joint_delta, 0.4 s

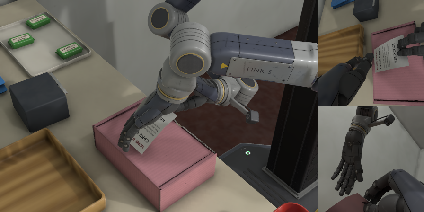R joints 13 39 -105 86 -73 -98 98, 502 10 148, 96 -15 -25, 26 0 97, 0, tips 15 43 124, 24 54 125, 6 54 125, -10 42 56, -22 42 51. L joints 25 90 -82 65 93 -81 -19, 568 112 178, -18 29 -94, -49 80 34, 27, tips 60 -101 76, 26 -139 101, 5 -147 109, -17 -138 104, -41 -112 94. Torso joints 553. Base. Camera 979 612 846, -45 -59 -67, -79 61 0

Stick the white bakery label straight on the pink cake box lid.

R497497511507515506492501t501512495i498493497m499493497r500500500l501499501 L525491498535502525507503t496498500i500496496m500494493r500494494l501491491 T496 B500500500
